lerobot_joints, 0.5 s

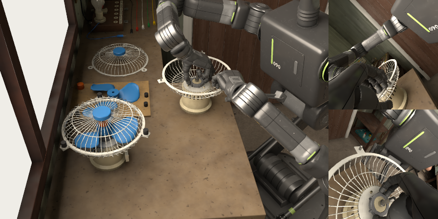R joints 113 35 -92 98 137 -103 -101, 385 -131 932, 0 0 -100, -98 18 0, 45, tips 14 18 124, 24 78 126, 6 76 125, -10 40 65, -21 39 59. L joints 75 41 -51 115 124 -65 -48, 366 13 965, -9 -50 -86, 35 79 -50, 25, tips 15 -27 125, 21 -67 125, 4 -67 125, -12 -68 121, -27 -69 109. Torso joints 172. Base. Camera 997 760 1698, -37 -67 -64, -87 48 -1
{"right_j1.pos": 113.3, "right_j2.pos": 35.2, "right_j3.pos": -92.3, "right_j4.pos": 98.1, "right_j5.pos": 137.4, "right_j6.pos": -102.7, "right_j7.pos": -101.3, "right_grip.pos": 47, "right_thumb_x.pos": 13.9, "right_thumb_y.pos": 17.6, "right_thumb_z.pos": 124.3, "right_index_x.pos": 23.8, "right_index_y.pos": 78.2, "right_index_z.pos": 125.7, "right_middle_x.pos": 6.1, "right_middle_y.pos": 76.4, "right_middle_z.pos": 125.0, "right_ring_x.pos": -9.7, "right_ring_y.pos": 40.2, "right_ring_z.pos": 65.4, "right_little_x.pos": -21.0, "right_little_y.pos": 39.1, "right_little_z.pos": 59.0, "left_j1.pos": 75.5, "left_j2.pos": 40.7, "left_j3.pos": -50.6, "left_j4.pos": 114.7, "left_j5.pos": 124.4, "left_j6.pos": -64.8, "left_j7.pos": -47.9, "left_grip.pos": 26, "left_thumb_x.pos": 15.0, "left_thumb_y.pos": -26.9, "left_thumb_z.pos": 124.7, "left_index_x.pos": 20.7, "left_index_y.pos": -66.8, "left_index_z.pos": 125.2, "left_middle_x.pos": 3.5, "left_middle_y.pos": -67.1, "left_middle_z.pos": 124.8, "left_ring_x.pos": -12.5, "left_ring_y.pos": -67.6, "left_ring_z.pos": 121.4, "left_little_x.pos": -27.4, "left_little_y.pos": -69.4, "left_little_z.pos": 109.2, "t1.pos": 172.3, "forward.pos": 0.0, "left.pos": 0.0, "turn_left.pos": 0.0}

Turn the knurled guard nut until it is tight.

{"right_j1.pos": 118.5, "right_j2.pos": 52.0, "right_j3.pos": -96.9, "right_j4.pos": 111.5, "right_j5.pos": 134.3, "right_j6.pos": -72.7, "right_j7.pos": -59.4, "right_grip.pos": 27, "right_thumb_x.pos": 17.0, "right_thumb_y.pos": 34.8, "right_thumb_z.pos": 121.1, "right_index_x.pos": 22.3, "right_index_y.pos": 66.4, "right_index_z.pos": 123.4, "right_middle_x.pos": 6.2, "right_middle_y.pos": 66.3, "right_middle_z.pos": 122.6, "right_ring_x.pos": -9.6, "right_ring_y.pos": 40.1, "right_ring_z.pos": 59.4, "right_little_x.pos": -20.1, "right_little_y.pos": 39.1, "right_little_z.pos": 54.8, "left_j1.pos": 75.5, "left_j2.pos": 40.6, "left_j3.pos": -50.6, "left_j4.pos": 114.8, "left_j5.pos": 124.4, "left_j6.pos": -64.8, "left_j7.pos": -47.8, "left_grip.pos": 26, "left_thumb_x.pos": 14.9, "left_thumb_y.pos": -27.0, "left_thumb_z.pos": 124.7, "left_index_x.pos": 20.8, "left_index_y.pos": -66.8, "left_index_z.pos": 125.5, "left_middle_x.pos": 3.5, "left_middle_y.pos": -67.1, "left_middle_z.pos": 124.8, "left_ring_x.pos": -13.0, "left_ring_y.pos": -67.2, "left_ring_z.pos": 121.4, "left_little_x.pos": -27.7, "left_little_y.pos": -69.4, "left_little_z.pos": 109.0, "t1.pos": 172.3, "forward.pos": 0.1, "left.pos": 0.0, "turn_left.pos": 0.0}
